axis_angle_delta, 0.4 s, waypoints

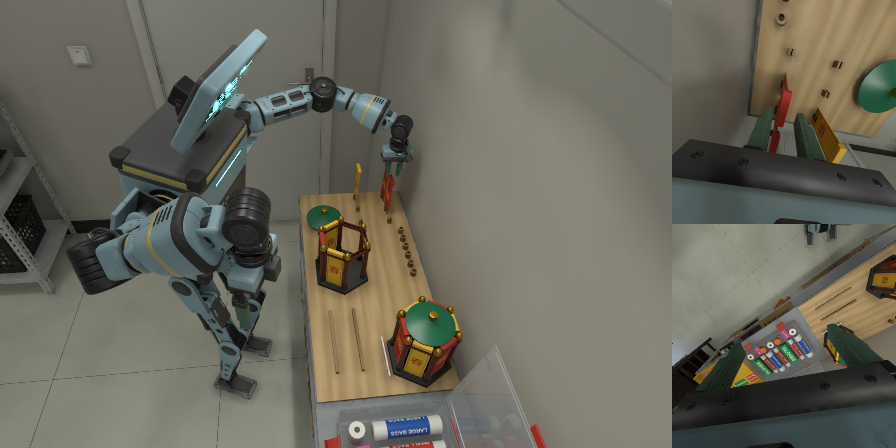R 379 -453 592, 0 0 -100, 0 100 0, 110. L 545 466 213, -2 -1 -100, -93 -36 3, 29. Base. Camera 605 -877 1273, -14 68 -72, 97 24 4

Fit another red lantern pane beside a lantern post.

left position: 0.0 0.1 -3.0; rotation: 0.59 -0.80 0.00 0.4
base: 0.0 0.0 0.0
